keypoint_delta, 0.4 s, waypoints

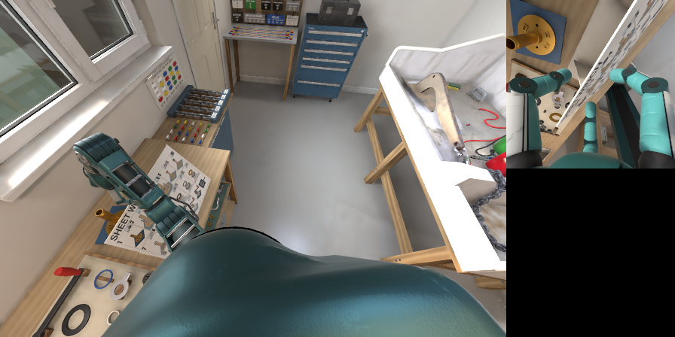R -428 531 269, 0 100 0, 98 0 -19, 61, tips 0 -39 152, 34 19 152, -34 19 152. Base. Camera 832, 0 83 56, 100 0 0

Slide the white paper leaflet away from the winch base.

R498546509505500496496500499t500500500i500500500m500500500 B500500500
